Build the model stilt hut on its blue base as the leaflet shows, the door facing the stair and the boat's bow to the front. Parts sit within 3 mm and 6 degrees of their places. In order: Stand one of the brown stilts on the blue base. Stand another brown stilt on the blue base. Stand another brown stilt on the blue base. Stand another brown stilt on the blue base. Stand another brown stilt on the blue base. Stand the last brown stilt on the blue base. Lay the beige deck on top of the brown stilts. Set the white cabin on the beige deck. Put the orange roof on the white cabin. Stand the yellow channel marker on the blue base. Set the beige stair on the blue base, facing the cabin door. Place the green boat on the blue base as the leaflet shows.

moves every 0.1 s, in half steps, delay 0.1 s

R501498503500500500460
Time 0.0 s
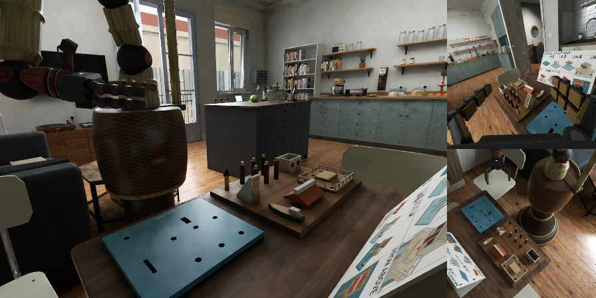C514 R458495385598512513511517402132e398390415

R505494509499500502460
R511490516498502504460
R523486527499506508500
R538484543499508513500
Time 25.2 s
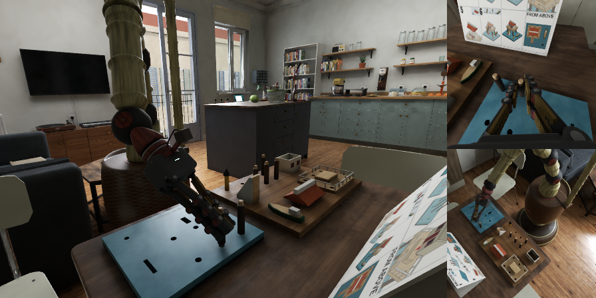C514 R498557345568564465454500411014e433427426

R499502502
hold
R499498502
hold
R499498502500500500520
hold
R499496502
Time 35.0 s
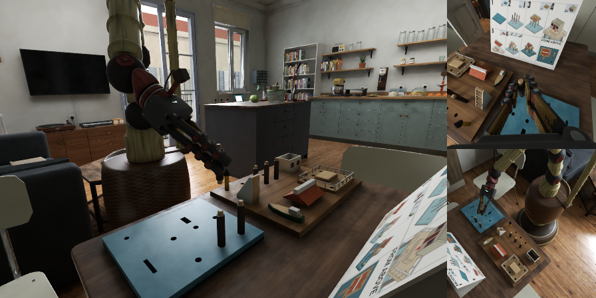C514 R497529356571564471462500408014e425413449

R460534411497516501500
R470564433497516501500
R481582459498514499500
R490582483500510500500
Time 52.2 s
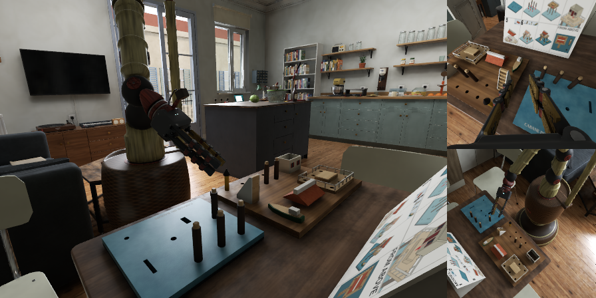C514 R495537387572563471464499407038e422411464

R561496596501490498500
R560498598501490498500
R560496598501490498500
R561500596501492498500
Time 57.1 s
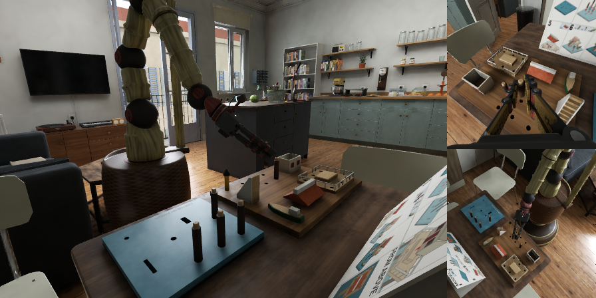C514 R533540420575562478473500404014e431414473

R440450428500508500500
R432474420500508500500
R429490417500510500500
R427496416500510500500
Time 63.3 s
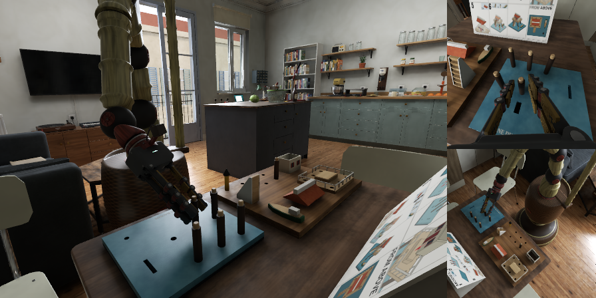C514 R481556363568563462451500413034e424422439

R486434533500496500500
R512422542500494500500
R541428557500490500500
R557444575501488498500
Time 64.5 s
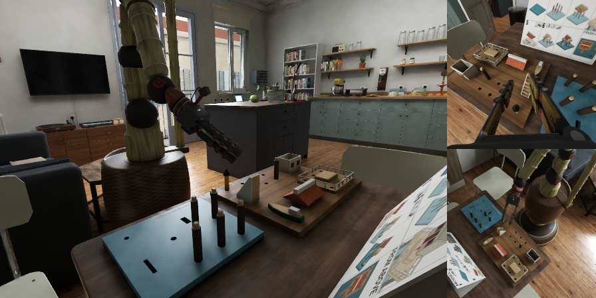C514 R508537406575562477471499404038e422410473

R570498591501486498500
R568500590501486498500
R563512586502488496500e527508499
R557528575501490498500e540514487
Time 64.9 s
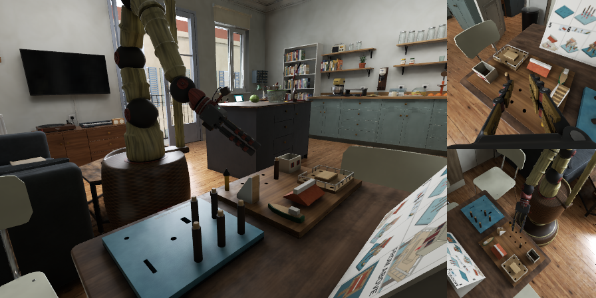C514 R523537424577562484480499402038e423410478

R545540548501492498500e552518475
R534542523
R522538505
R515528500
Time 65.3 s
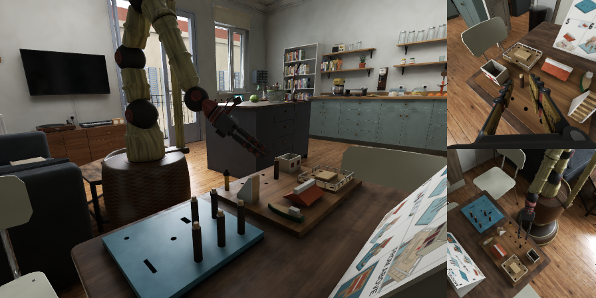C514 R532545433578562487484500401038e432414474

R507516499
hold
hold
hold
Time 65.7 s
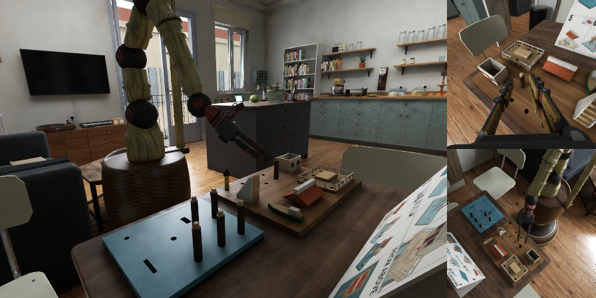C514 R534549433578561487484500401038e437416471

R497496501
hold
R496496500
hold
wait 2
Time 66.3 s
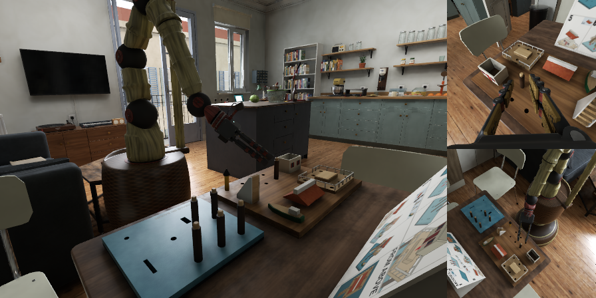C514 R533549433578561487484500401038e436416471

R507504499
R514512497
R524522495
R528526495
R530528496
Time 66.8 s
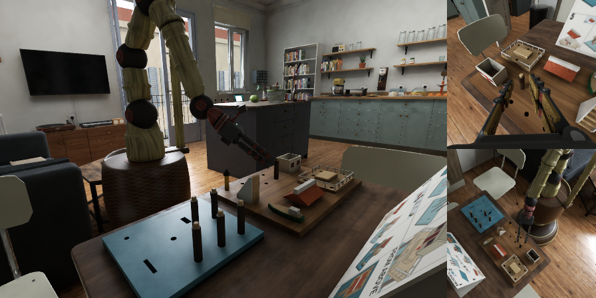C514 R536552432578561487484500401038e440418469

R528524497
R520518498
R516512498500500500471
R507506499
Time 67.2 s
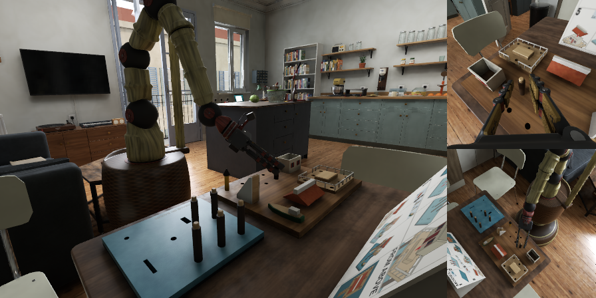C514 R543557431578561487484500401038e448422466

R503500499
hold
hold
hold
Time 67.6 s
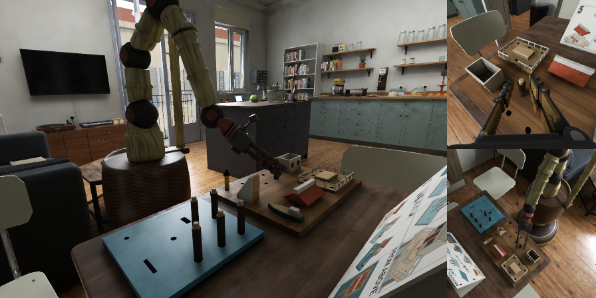C514 R544559431578562488484500401035e450423465

R498496499
hold
hold
hold
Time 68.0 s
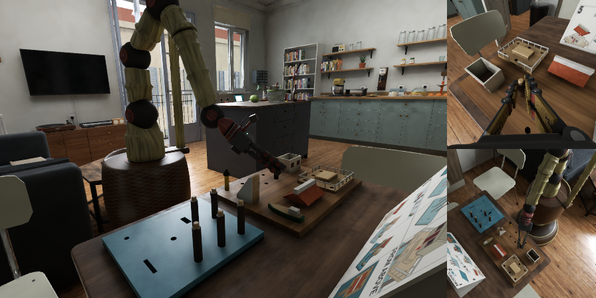C514 R544559431578562488484500401014e450423465

R497484501500500500494
R497470501
R497454501
R498442499501502498500
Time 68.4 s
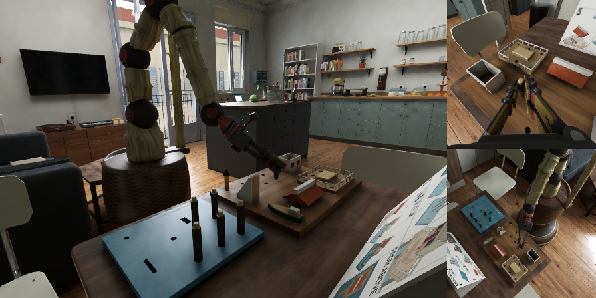C514 R544556431578562487484500401014e448422466

R494424493501504498500
R486408487500506500500
R471406470500508500504
R455416452500508500500
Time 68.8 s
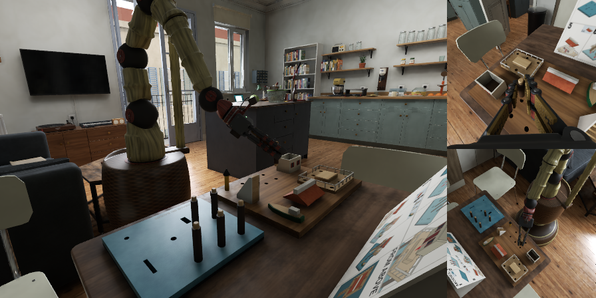C514 R543542429578561486482500402014e437415472

R440442433500510500500
R430468420499510502500
R424488415499512502500
R424496415500512500500
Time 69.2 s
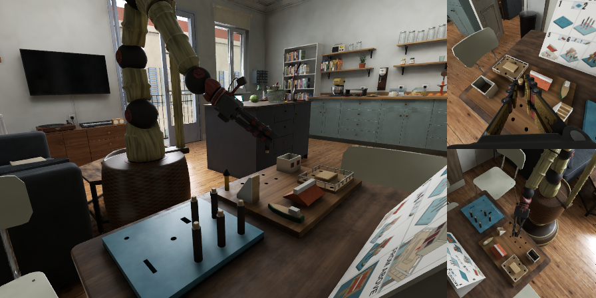C514 R532530417576562481475500403014e426409476

R423498416500514500500
R421498416499514502500
R421498416499514502500
R422498414500514500500
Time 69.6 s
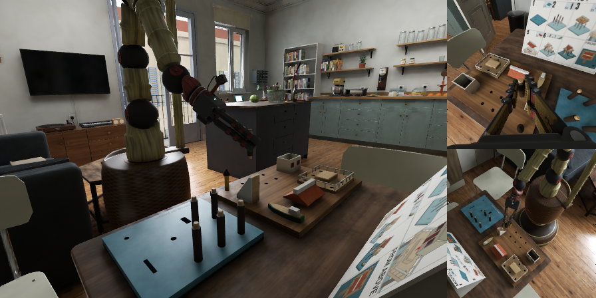C514 R516529400574562475467500406014e424409474

R422498414500514500500
R422498414499514502500
R422498414499514502500
R423500416499514502500
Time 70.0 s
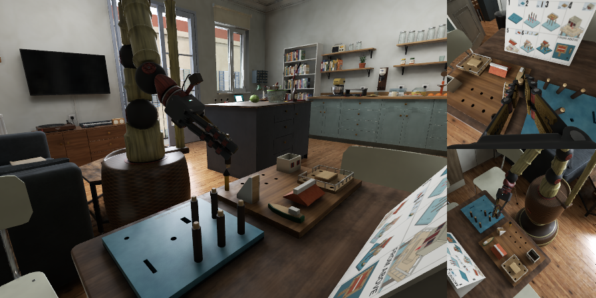C514 R501529382572562468459501409014e422409469

R421500416497512501500
R423502416499512502500
R425512417500512500500
R430530424500512500500
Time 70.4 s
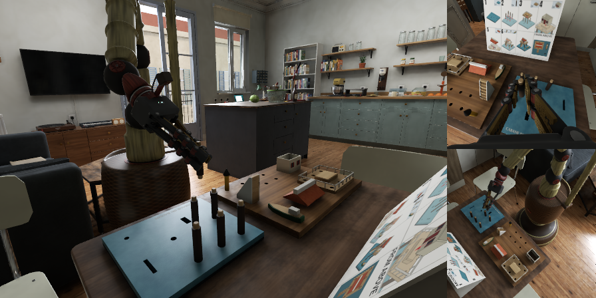C514 R485530365568562462452500413014e420410461

R447560442498510499500e499526421
R466580463497510501500e503534417
R483584484499508502500
R494570498499506502500
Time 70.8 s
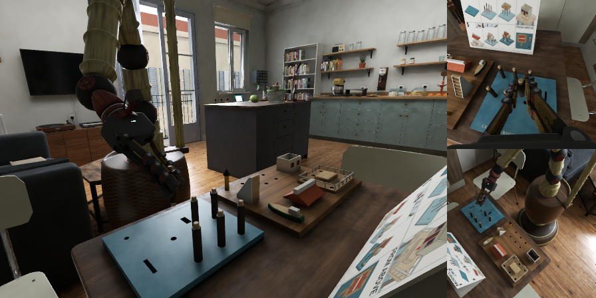C514 R474541352566562458446500416014e419415446

R498550504
R500534504
R501514503
R501504503
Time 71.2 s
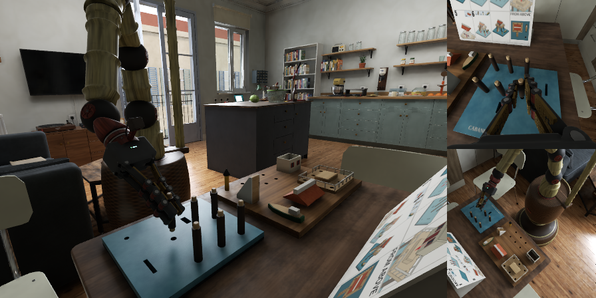C514 R473552352564563456444500417014e420421437

hold
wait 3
R501496503
R503496503
hold
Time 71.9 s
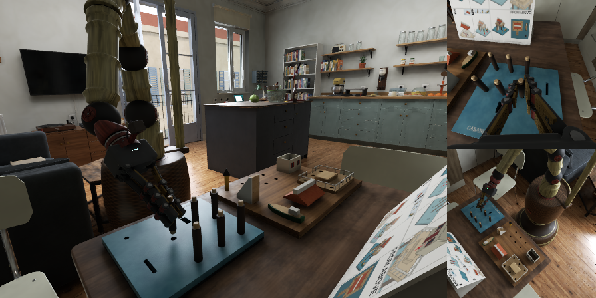C514 R473553352564563456444500417014e421421437

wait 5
R498500499
R499504497498500499500
R499508497
R499510502
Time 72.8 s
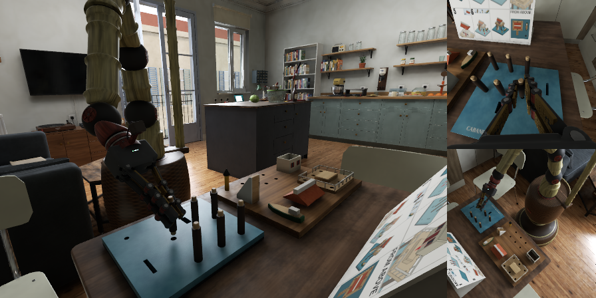C514 R473554351564562456444499417014e421422436

R498510504
R498508504
R499508502
R499508502
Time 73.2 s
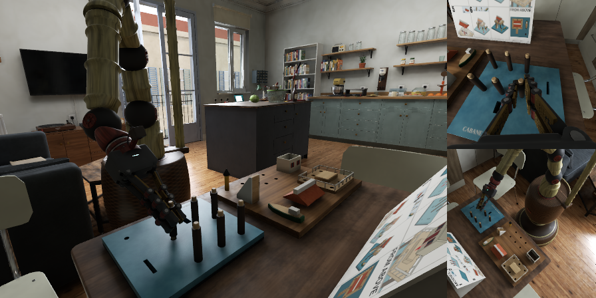C514 R473556351564562455444499417014e421423434

R499508502
R499506502
hold
hold
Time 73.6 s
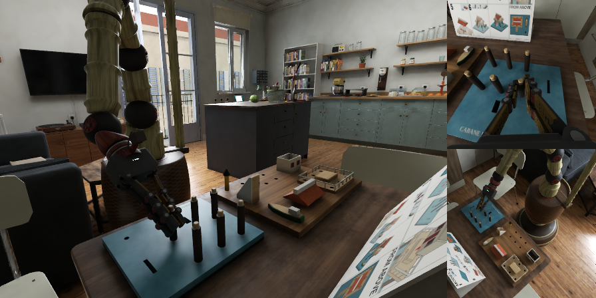C514 R473558351565562455444499417014e421424433

R501500503500500500521
R501498503
hold
hold
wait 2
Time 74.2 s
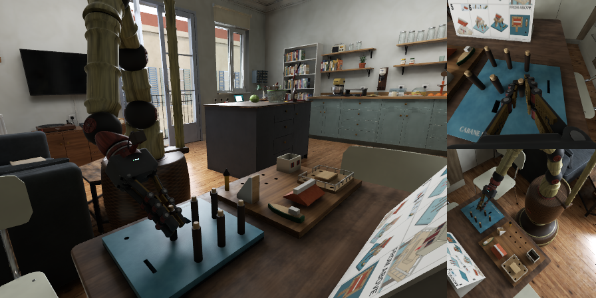C514 R473559351565562455444499417017e421425433

R499496502
hold
hold
R491488507
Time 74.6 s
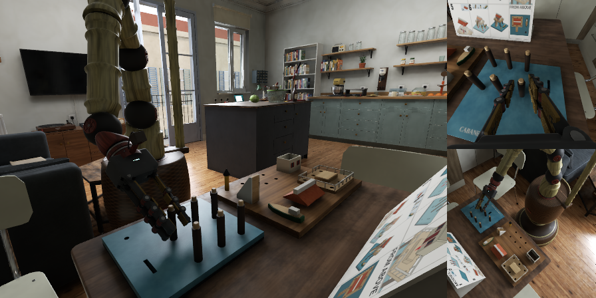C514 R473559351565562455444499417035e421425433

R481476514
R472458525
R474446530501498503525
R499432532499492506500
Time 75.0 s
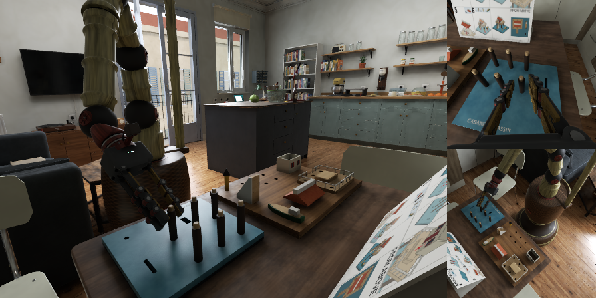C514 R469553355565562455444499417035e419422437

R531426533500486511500
R563428540500480515500
R581438548498476519500
R592458555498472521500
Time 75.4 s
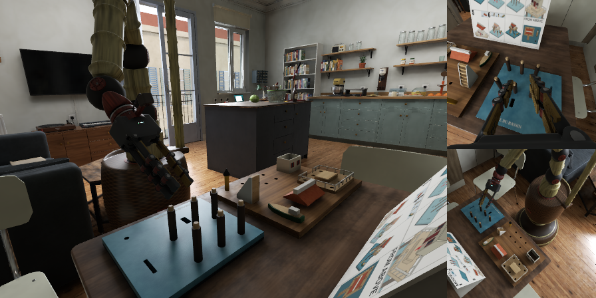C514 R477540362563567462453495412044e420413452

R597476557499470522500
R599488558499470523500
R599494558499468523500
R601496559499466523500
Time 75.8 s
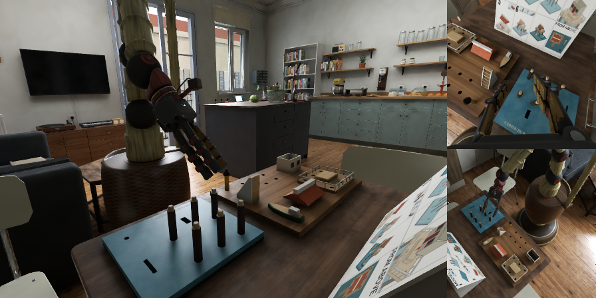C514 R497536373558577473473487405060e425409460

R599498558499464523500
R598498560500464526500
R596498559500464526500
R596496559500464526500
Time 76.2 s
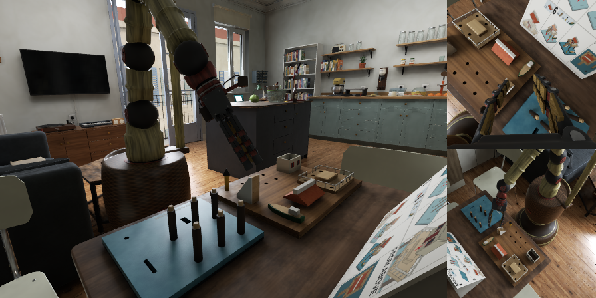C514 R518536385547587486500484401060e434410460

R596498559498464525500
R597498557498464525500
R595498557500464526500
R595496557500466524500
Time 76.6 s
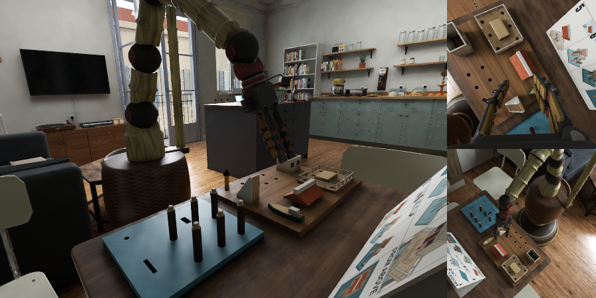C514 R539536397532595494528485405060e447413458

R595496557499468523500
R595498558499468522500
R596498559499470522500
R597500557498472519500
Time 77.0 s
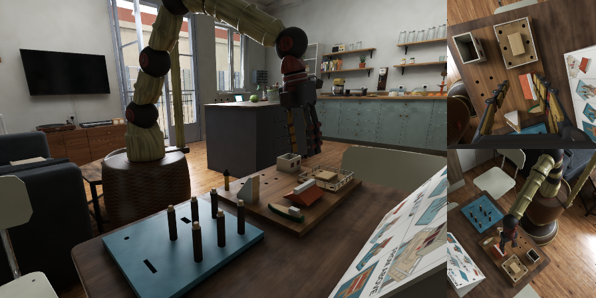C514 R559536409515599499551492414060e464421457

R595506557499474517500
R585518550500478515500
R573528543500484511500
R546538529500490504500
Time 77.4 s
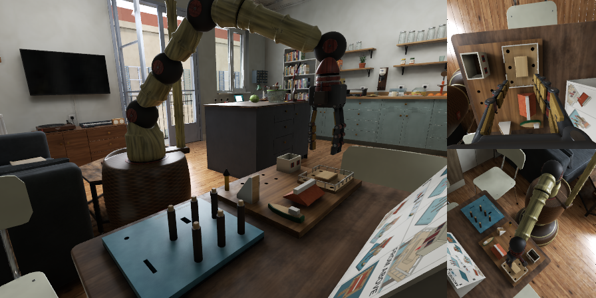C514 R578539420501600500566499425060e483433458

R520544515
R503540503501498498500
R497532501
R497516501
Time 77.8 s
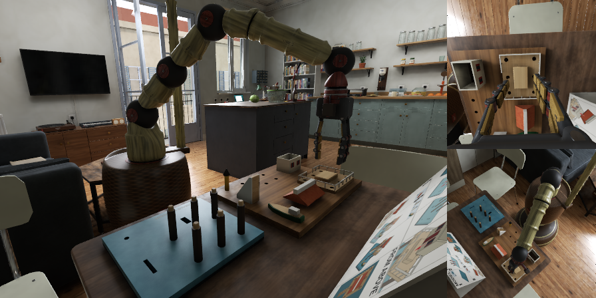C514 R583548422500600500568500427060e491440458

R497504501
hold
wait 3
R496496500
R494496499
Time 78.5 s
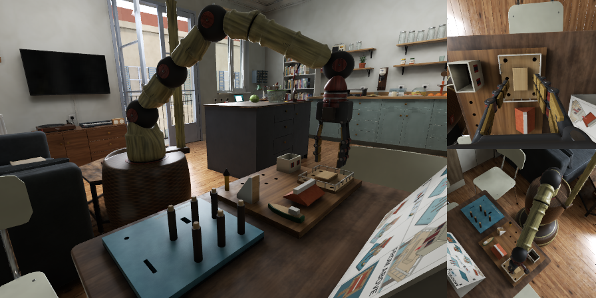C514 R583550423500600500568500427060e492441458

hold
hold
hold
R494510499
R489524500500502500500
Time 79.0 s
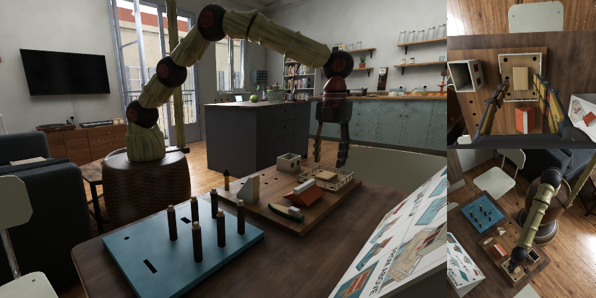C514 R583550422500600500568500427060e491441458

R487538499
R491540500498502499500
R494536499
R496526500500500500476
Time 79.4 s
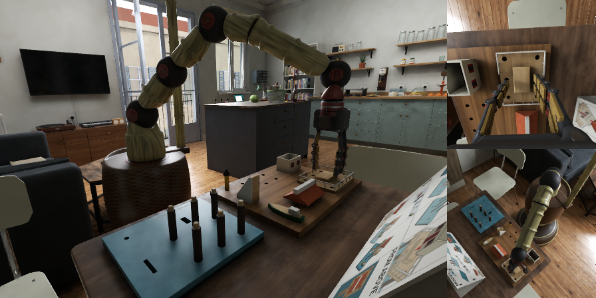C514 R581557422500600500568500426060e492442457

R496514500
R497504501
hold
hold
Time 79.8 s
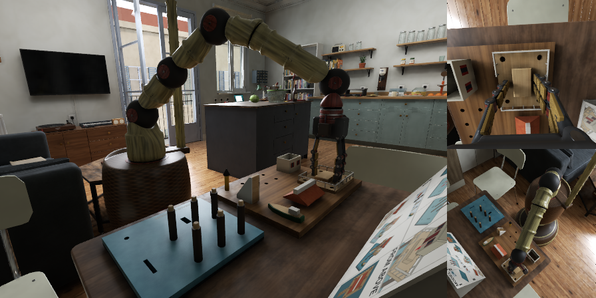C514 R581562422500600500568500426058e494444456

hold
hold
hold
hold
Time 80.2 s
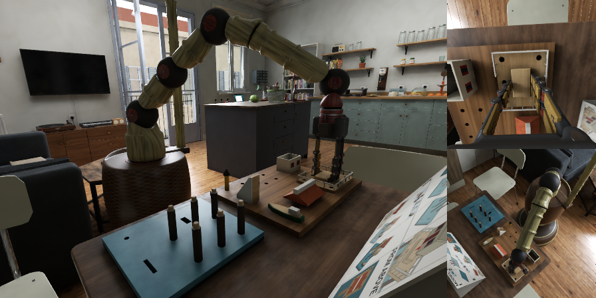C514 R581561422500600500568500426044e494444456

R497484501500500500490
R496468498
R492446494
R482430490
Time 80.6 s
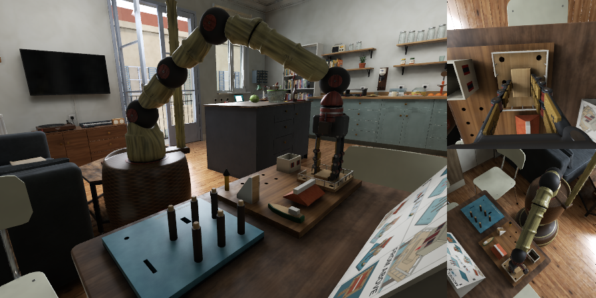C514 R581559422500600500568500426043e493443457

R471414481
R460406472
R447408462
R436420452
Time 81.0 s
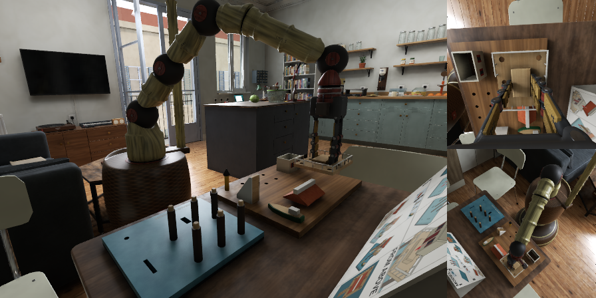C514 R576544418500600500568500426043e485435457

R424440443
R416458437499500502500
R410478435
R409488434
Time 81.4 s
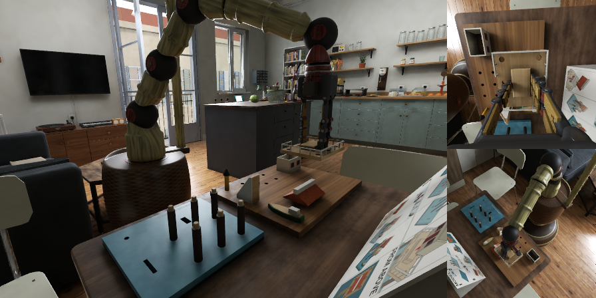C514 R562531407500600500568500426043e474427455

R409494432
R409496432
R409496432
R409496434
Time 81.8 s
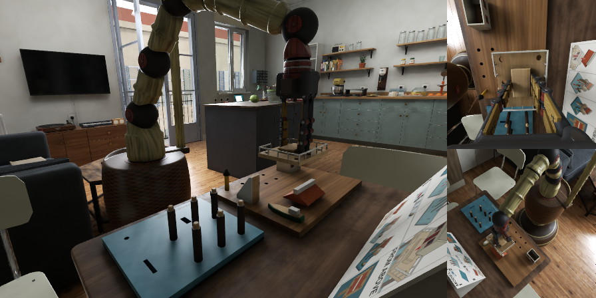C514 R543530393500600500568500426043e464423451

R409494434
R409496434499498502500
R409496432
R409496432
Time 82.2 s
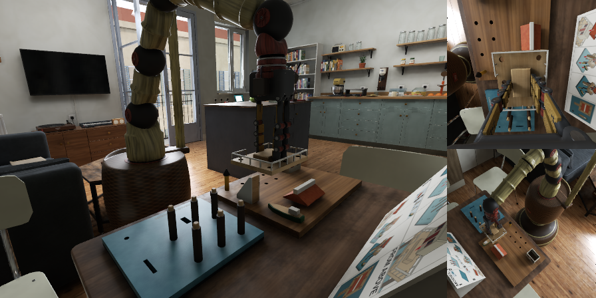C514 R525530380500600500568500427043e455420447

R409496432
R409496434
R409504434
R414512437
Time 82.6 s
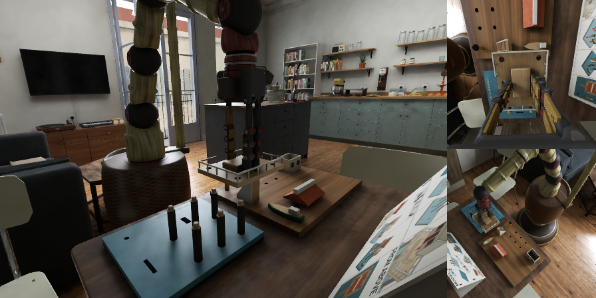C514 R506530366500600500568500427043e448419442

R429524447
R449528463
R471530481
R487524494
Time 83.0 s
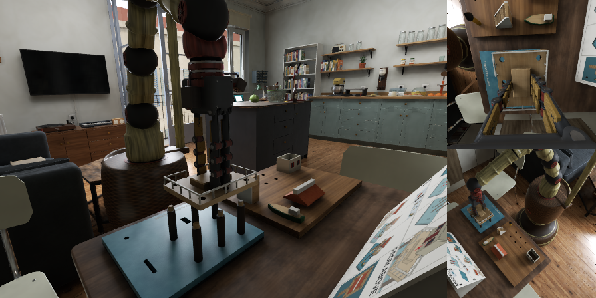C514 R492535354500600500568500427043e444421436

R497514501
hold
hold
hold
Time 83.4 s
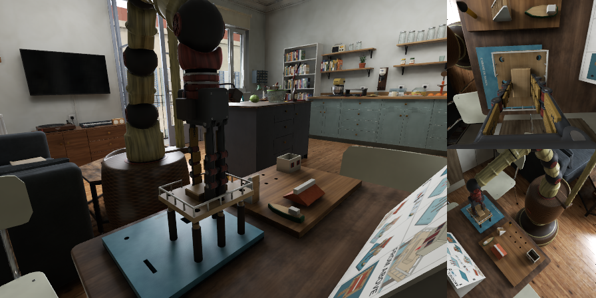C514 R490539353499600500568500427043e444422435

hold
hold
R501496503
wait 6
R493500501
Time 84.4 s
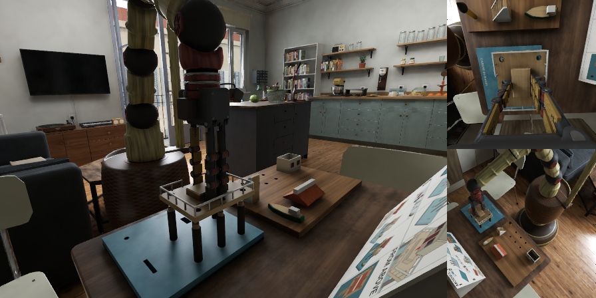C514 R491539354499600500568500427043e444422435

R491504500
R491510500
R496512500
R497512501
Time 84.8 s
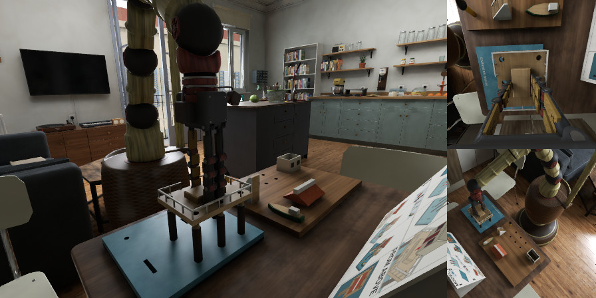C514 R489541354499600500568500427043e444422435

R500508500
R499506502
R499506502
R497506501
